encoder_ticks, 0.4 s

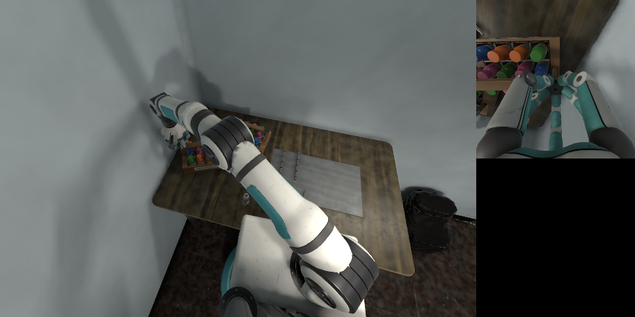R joints -54 67 49 0 64 -1, 482 588 162, -1 0 -100, 57 82 0, 21, tips 0 -19 146, 18 -6 146, 12 13 146, -10 16 146, -18 -4 146. Torso joints 742. Base. Camera 9 205 923, 51 10 -86, 20 -98 0
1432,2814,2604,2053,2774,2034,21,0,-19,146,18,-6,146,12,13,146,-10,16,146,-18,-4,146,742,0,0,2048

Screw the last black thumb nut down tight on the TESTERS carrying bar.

1432,2813,2606,2052,2772,2039,28,0,-24,145,23,-7,145,14,17,145,-14,20,145,-23,-7,145,742,0,0,2048
